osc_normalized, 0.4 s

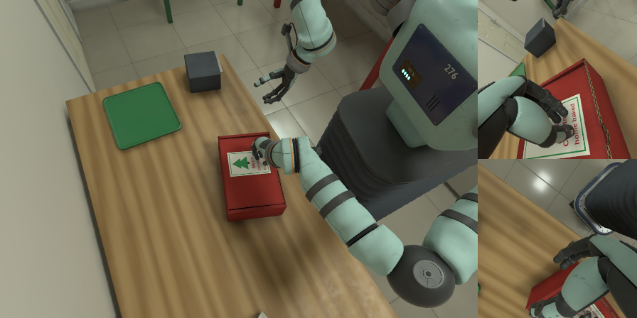R 386 -187 171, 88 -2 -47, -47 3 -88, 60, tips 12 3 104, 18 76 106, 3 76 105. L 431 -17 93, 0 0 -100, -30 95 0, 12, tips 12 -27 104, 17 -52 106, 4 -52 106. Base. Camera 628 312 759, -17 -45 -87, -96 28 5

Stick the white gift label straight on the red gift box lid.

[0.002, 0.001, -0.001, 0.000, 0.000, 0.000, -0.48, 0.000, 0.000, 0.000, 0.000, 0.000, 0.000, 0.000, 0.000, 0.000, -0.001, -0.003, -0.056, 0.000, 0.000, 0.000, 0.71, 0.000, 0.000, 0.000, 0.000, 0.000, 0.000, 0.000, 0.000, 0.000, 0.000, 0.000, 0.000]
